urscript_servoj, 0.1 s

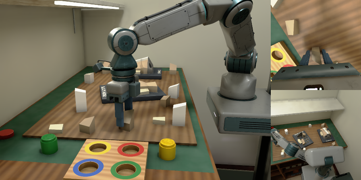R joints -71 53 -46 72 37 71 42, 491 449 38, 0 -1 -100, -30 -95 1, 42. Torso joints 390. Base. Camera 371 1103 334, 13 -95 -30, -99 -13 0
servoj([-1.2340, 0.9175, -0.8055, 1.2538, 0.6476, 1.2372, 0.7259])
rq_move(159)
set_torso([0.390])
set_base([0.000, 0.000, 0.0000])

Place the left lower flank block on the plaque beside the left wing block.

servoj([-1.2335, 0.9217, -0.8014, 1.2581, 0.6497, 1.2273, 0.7240])
set_base([0.000, 0.000, 0.0001])
